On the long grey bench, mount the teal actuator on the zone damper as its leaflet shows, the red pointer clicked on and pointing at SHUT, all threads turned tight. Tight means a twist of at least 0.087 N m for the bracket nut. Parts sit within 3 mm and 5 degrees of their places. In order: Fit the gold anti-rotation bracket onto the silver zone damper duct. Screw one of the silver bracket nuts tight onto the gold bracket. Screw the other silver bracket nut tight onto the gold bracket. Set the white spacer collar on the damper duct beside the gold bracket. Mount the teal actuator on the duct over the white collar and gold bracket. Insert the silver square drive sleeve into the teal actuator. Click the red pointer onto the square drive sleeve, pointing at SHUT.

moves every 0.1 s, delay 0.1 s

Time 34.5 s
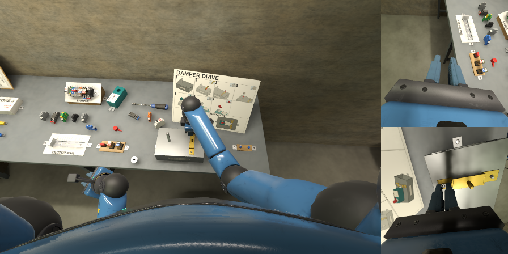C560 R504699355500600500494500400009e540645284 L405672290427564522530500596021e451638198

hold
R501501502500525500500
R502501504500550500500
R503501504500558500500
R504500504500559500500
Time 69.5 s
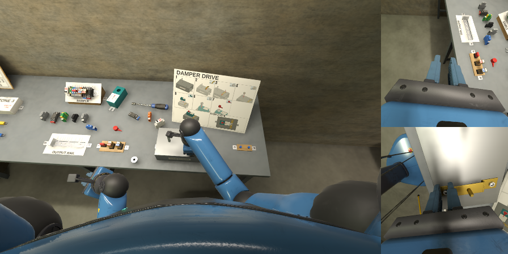C560 R503699330500600500507500600014e548651265 L405672291427564522530500596021e451638198

R500500500500495500500
R500500499500475500500
R500500497500453500500
R500500497500442500500
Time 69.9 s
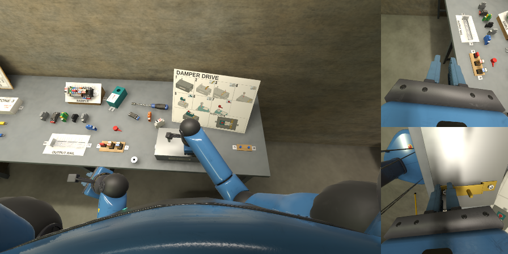C560 R503700329500600500491500600014e548651264 L405672290427564522530501596021e451638198

R499500497500440501500
R498500496500439501500
R498500496499438501500
R499500496499438500500
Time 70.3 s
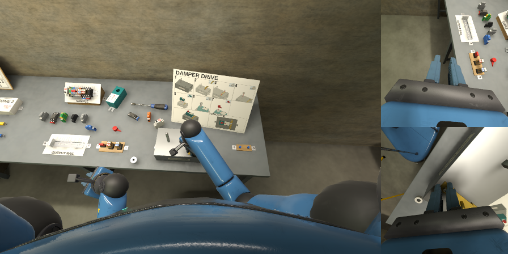C560 R504700328500600501419500559014e548652262 L404671290427564522530501596021e450638197

R503499498500439500500
R505499499500440500500
R505500501500440500500
R504500503500441500500
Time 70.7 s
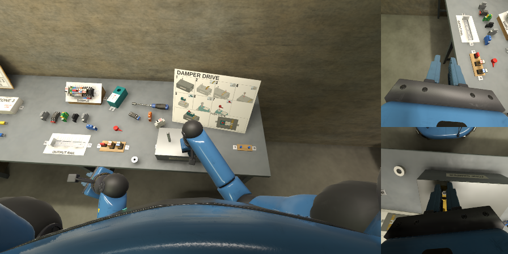C560 R505699328500600500404500471014e550652262 L405672291427564522530500596021e451638198

R503500504500441500500
R502500504500441500500
R500500504500445500500
R498499504500466500500
